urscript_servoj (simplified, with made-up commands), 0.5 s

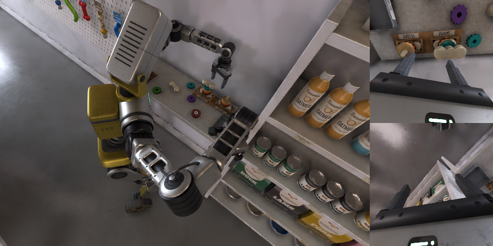R joints -19 127 38 109 -53 90 -142, 365 -289 260, 0 0 -100, 0 100 0, 110. L joints 110 31 -108 76 108 -87 62, 530 180 155, 1 0 -100, -34 94 -1, 76. Torso joints 369. Base. Camera 53 -572 925, 23 53 -81, 96 -25 11
right: servoj([-0.3360, 2.2163, 0.6593, 1.9048, -0.9231, 1.5741, -2.4844])
right: rq_move(0)
left: servoj([1.9249, 0.5400, -1.8812, 1.3214, 1.8937, -1.5236, 1.0797])
left: rq_move(79)
set_torso([0.369])
set_base([0.000, 0.000, 0.0000])

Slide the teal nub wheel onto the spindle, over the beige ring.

right: servoj([-0.3356, 2.2160, 0.6589, 1.9060, -0.9242, 1.5736, -2.4837])
left: servoj([1.9957, 0.8983, -1.8936, 1.6679, 1.8347, -1.5640, 0.7118])
set_base([0.000, 0.000, -0.0003])
